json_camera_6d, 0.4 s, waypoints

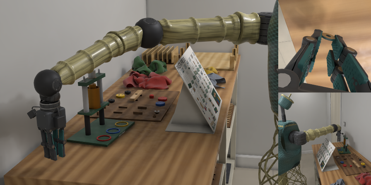R -274 194 1485, 4 96 26, 64 -23 74, 21. Base. Camera 643, -4 -96 -27
{"arm": {"position": [-0.274, 0.194, 1.485], "rotation": [-0.771, -0.138, 0.621, 0.635, -0.227, 0.738], "gripper": 0.021}, "base": [0.000, 0.000, 0.000]}

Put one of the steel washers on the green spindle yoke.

{"arm": {"position": [-0.249, 0.042, 1.483], "rotation": [-0.604, 0.187, 0.775, 0.781, -0.056, 0.622], "gripper": 0.011}, "base": [0.000, 0.000, 0.000]}
